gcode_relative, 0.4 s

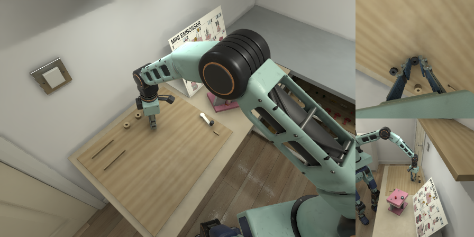R 527 355 30, 0 0 -100, -100 -7 0, 26. Base. Camera 68 356 743, 54 -14 -83, -18 -98 4

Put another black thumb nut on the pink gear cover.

G91 G1 X1.2 Y-8.2 Z27.1 A0.0 B0.0 C3.5 S0.4
